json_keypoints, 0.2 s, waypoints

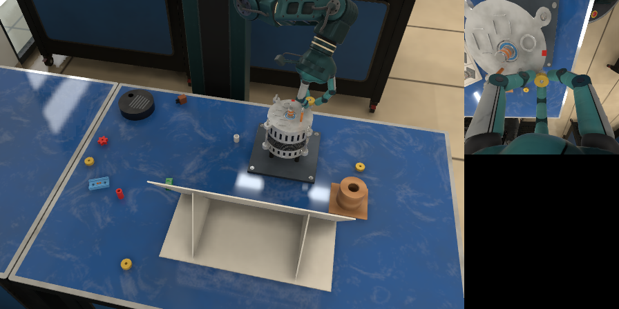R 354 385 175, 0 0 -100, -89 46 0, 23, tips 0 -21 151, 17 10 152, -17 10 152. Base. Camera 1214 387 981, -61 -16 -78, -24 97 -1
{"arm": {"points": [353.9, 385.3, 295.4, 373.0, 375.5, 175.3, 334.4, 395.3, 175.4], "thumb": [0.0, -20.5, 151.0], "index": [17.2, 10.0, 152.0], "middle": [-16.9, 9.8, 152.0]}, "base": [0.0, 0.0, 0.000]}

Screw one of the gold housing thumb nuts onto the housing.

{"arm": {"points": [353.5, 384.6, 295.3, 374.8, 384.3, 175.3, 331.6, 385.1, 175.4], "index": [17.0, 9.2, 151.6], "middle": [-16.6, 9.3, 151.6]}}
